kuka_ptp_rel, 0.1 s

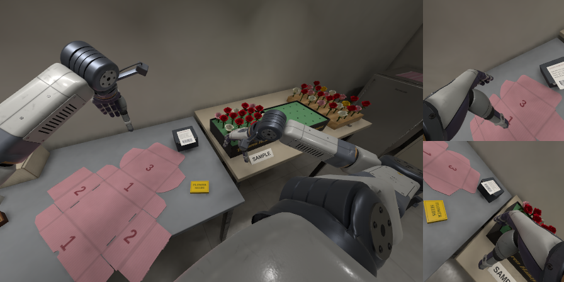R joints -45 63 45 138 59 -69 26, 371 -388 137, 0 -1 -100, 100 4 0, 96, tips 15 -12 123, 21 106 124, 4 106 125, -11 107 122, -22 105 101. L joints 89 2 -68 77 49 -97 64, 621 -74 304, 0 0 -100, -100 0 0, 96, tips 15 12 123, 21 -106 124, 4 -106 125, -13 -107 122, -28 -104 102. Torso joints 661. Base. Head -39 44. Camera 115 -48 596, 56 -45 -69, -63 -78 0

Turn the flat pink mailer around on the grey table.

R: PTP_REL {A1 0.07, A2 0.17, A3 -0.10, A4 0.13, A5 -0.12, A6 -0.09, A7 0.28}
R: SET_little({little_x -1.3, little_y -0.9, little_z 0.5})
L: PTP_REL {A1 -0.05, A2 0.18, A3 0.05, A4 0.15, A5 0.03, A6 0.02, A7 -0.02}
SET_base({forward -0.5, left 0.5, turn_left -0.34})
